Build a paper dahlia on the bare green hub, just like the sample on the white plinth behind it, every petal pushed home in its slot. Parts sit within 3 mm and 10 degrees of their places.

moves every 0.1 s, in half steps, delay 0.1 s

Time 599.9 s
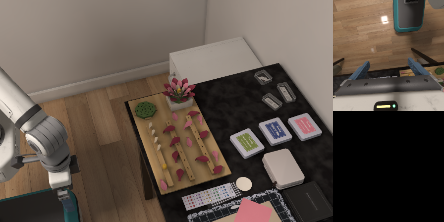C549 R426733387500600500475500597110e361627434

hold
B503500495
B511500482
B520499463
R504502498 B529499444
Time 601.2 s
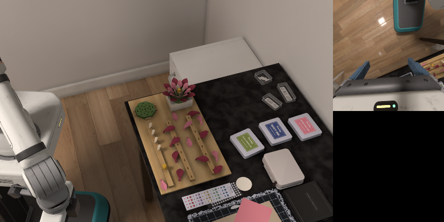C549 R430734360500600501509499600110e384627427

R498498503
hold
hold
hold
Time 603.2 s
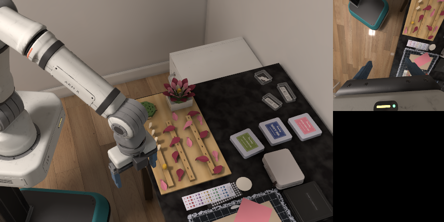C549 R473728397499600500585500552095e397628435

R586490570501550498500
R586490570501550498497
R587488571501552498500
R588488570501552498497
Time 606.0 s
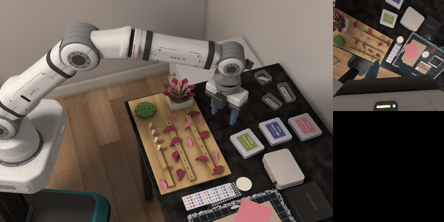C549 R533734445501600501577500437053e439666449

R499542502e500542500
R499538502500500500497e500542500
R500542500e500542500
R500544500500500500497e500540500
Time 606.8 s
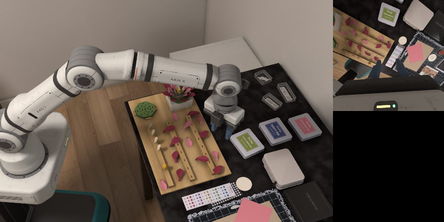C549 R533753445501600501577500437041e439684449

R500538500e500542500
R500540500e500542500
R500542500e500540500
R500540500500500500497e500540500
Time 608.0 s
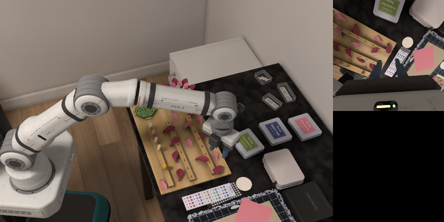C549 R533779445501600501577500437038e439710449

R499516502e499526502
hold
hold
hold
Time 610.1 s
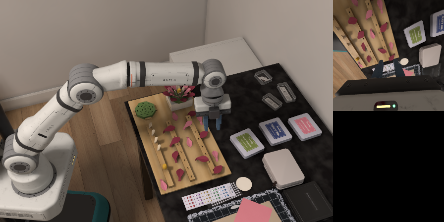C549 R528769465505599488599497515026e433708460

R487494555486434508497
R485494557485434509500
R485498557485434509497
R485498557484436511500
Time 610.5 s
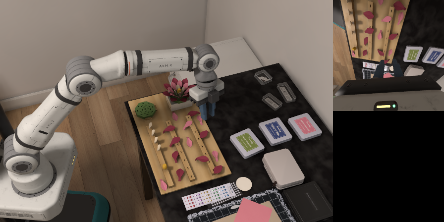C549 R525768479508597479575508566020e430706468

R487498555484436514497
R488498556484436514500
R487498555484436514497
R484498556482436517500
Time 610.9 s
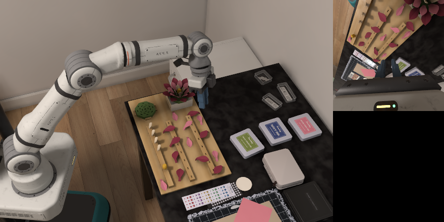C549 R522768491510595472535523591014e428707475

R485500557481438519497
R487500555481438519500
R487502555481438519497
R487500555480438521500
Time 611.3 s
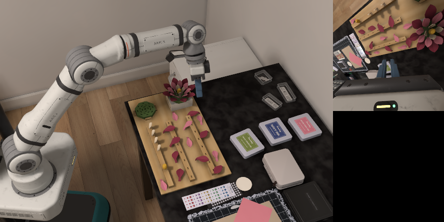C549 R519768504512592463486538591006e428710483

R485502557481438523497
R485504557480440525500
R487504555480442525500
R487506555480442525500
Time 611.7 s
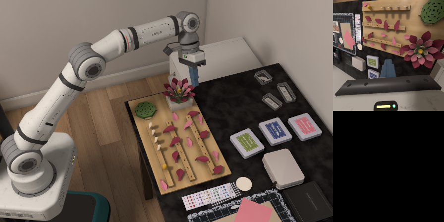C549 R516768514514589457446543572000e428713490

R487508555479442527500
R487508555477442528500
R488512556478442531500
R487514555478444531500
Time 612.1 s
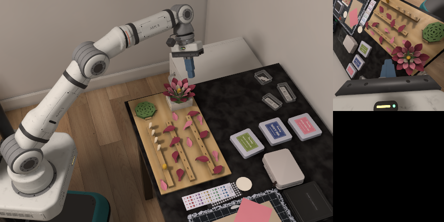C549 R513770528516584449410535528000e430722501

R485518557477444533500
R487522555477444533500
R488534556476446535500
R488546556476448535500
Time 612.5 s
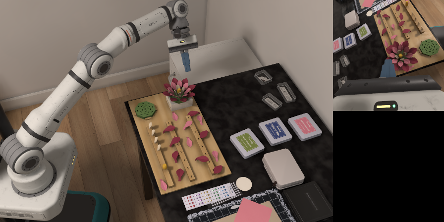C549 R510775540519579442402511484000e431734512

R490574550478454531500
R492592540480460528500
R496594526485470524500
R500582512489478517500
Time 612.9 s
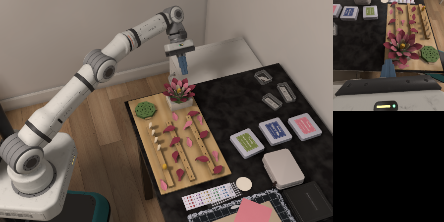C549 R509793549520575437411486456000e432748520

R501556494
R503534488499496502500
R505516489
hold
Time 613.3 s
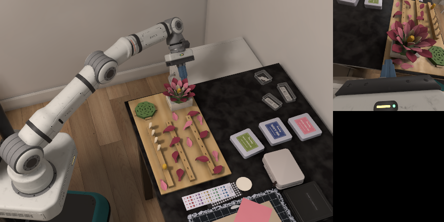C549 R509802548521574436415482451000e432748519

hold
hold
hold
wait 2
R494490506501502498500
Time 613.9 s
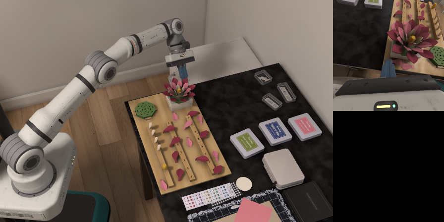C549 R509802547521574436414482451000e432748519

R486482510502504497500
R472482504505514489500
R460490489507524481500
R457496482507524481500
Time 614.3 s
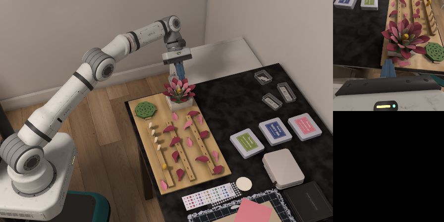C549 R504799548521574436409491460000e428740518

R466502483505520484500
R482512487504512490500
R496514488
R503510492
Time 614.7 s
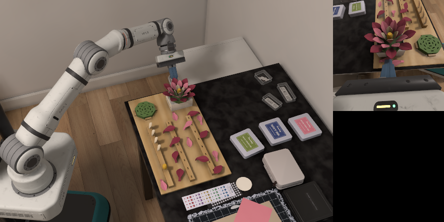C549 R499801544521574436405499469000e425733516

hold
hold
hold
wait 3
R501508494
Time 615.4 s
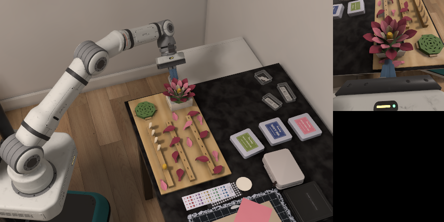C549 R500802544520574436405499469000e426733516

R504516486
R505516484
R503512488500502500500
R501510491
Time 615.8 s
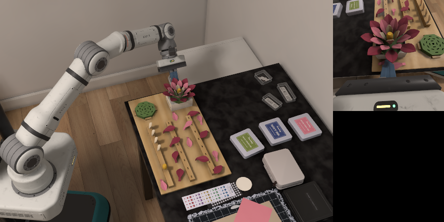C549 R500804542520574436405499469000e426733515

R503510492
R500506496
R501504498
R510502504
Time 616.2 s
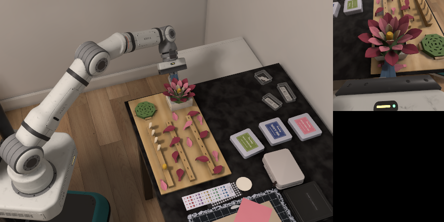C549 R501806540520574436405499469000e427733515

R517502506
R521502508
R522502509
R524504510
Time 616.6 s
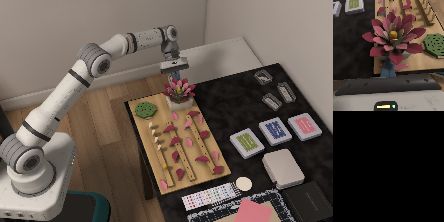C549 R504806542519574436405499470000e429738516

R522504509
R515500507
R505494508
R497482517
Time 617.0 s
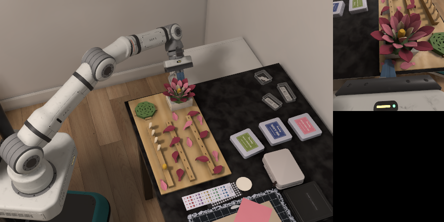C549 R507806544519574436405499470000e431742517

R492472524
R493480515
R498494503
hold
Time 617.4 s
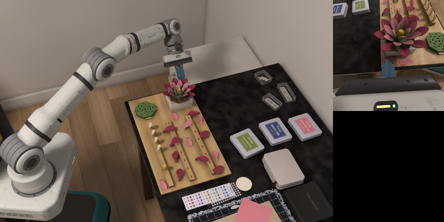C549 R506802547520574436405499469000e430743519

hold
hold
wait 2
R496484510
R495464516501500498536
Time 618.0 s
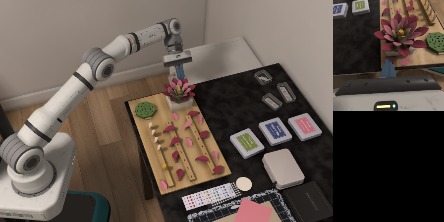C549 R506801548520574436405499469000e430744519

R495438508505504496500
R498416496506510494500
R502398482508514491500
R506394468511516490500
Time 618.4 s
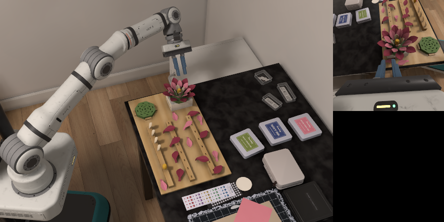C549 R506784548519576438403505475026e429739517

R511400445520528484500
R516418425525538478500
R519440410528546475500
R518458403530552474500
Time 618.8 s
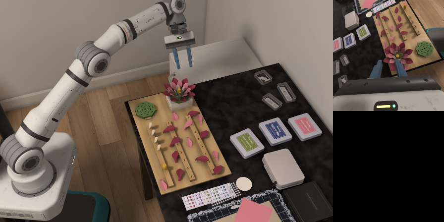C549 R509766533516583447402521504036e428723504

R519474401531556477500
R519482401530556479500
R521490402529558480500
R520494404530558483500
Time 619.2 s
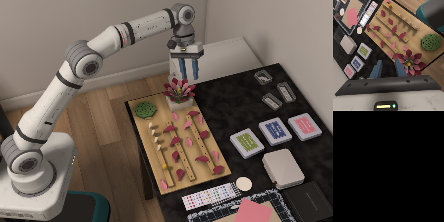C549 R513762511512591461419531549036e426710487

R521498402527560486500
R519502401526560488500
R519508401525560490500
R520512404526562493500
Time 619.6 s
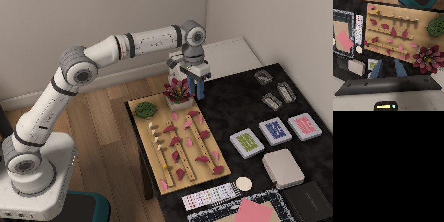C549 R518763490506597476452524585036e426704473

R520520404524562496500
R521532402523562498500
R520550408520560498500
R518570419518554502500
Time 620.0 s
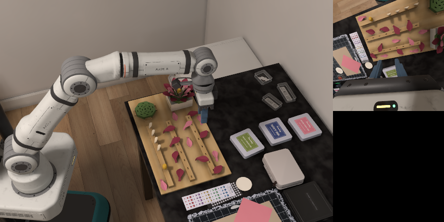C549 R522770469501600492497508600036e429704461

R512590439512540503500
R508600458509526501500
R505594473506518501500
R506580480504512500500
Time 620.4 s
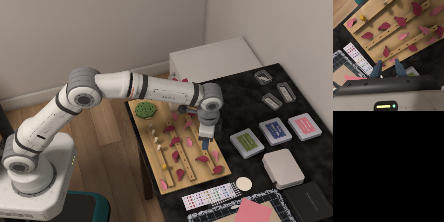C549 R524790459498600500521501598036e434708455

R502558489502508501500
R500536496
R498518499
hold
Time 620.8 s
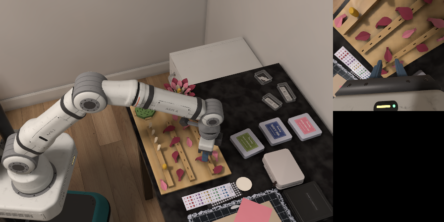C549 R524800457498600501524500597036e437711454

R500498500
hold
hold
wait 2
R503510499499500490500
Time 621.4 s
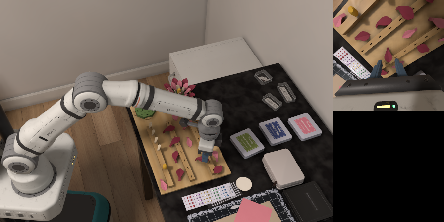C549 R524799457498600501524500597036e437711454

R503522499497500482500
R501522498
R501518498
R501516498
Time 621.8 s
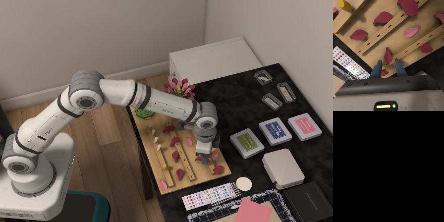C549 R525804457506600499524499597036e435709454

R500510500
hold
hold
R500500500501500498497
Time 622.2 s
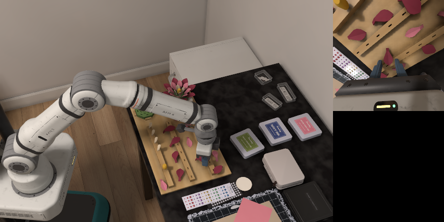C549 R525805457506600499524499597036e435710454

hold
R500498500500500500497
hold
R500500500500500500497
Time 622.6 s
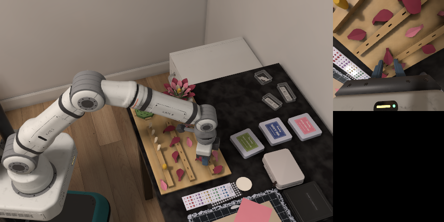C549 R525805457506600500524499597030e435709454

hold
R500500500500500500497
hold
R500500500500500500497
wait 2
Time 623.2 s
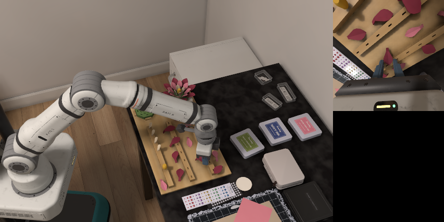C549 R525805457506600500524499597026e435709454

R495484504498502499497
R487470513498502496500
R470464536495504492500
R452468557494506487500
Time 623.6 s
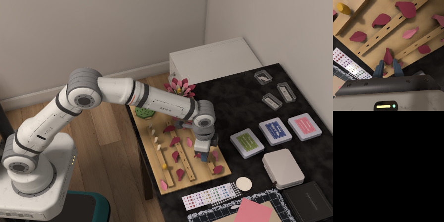C549 R522801460509600498526500597026e430705456

R438470577492508483500
R428474585493510481500
R428482589493512481500
R429484587493510481500
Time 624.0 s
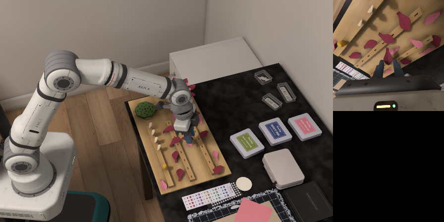C549 R508795478522597490533502594026e414695464

R429486587493510481500
R428488589494510480500
R428492589494510480500
R430496586494510480500
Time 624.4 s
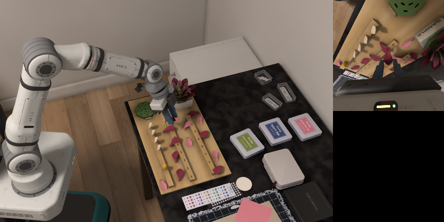C549 R492793498536592483540502592026e400690470

R440502573495510482500
R451510559497508486500
R472520534498504492500
R488524516
